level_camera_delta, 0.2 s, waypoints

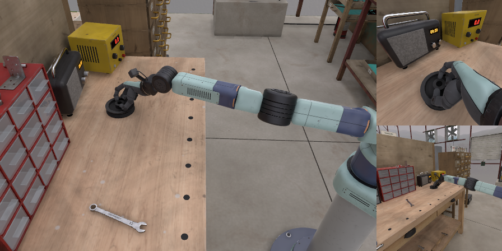R -263 681 921, -61 75 -26, -46 -6 89, 16, tips 18 24 107, 23 67 109, 6 44 63, -10 42 57, -22 42 52. Camera 705, 0 65 76, 100 0 0

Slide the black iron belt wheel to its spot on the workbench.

R526504472496495498485t501521490i498480488m500501499r500500499l500500500
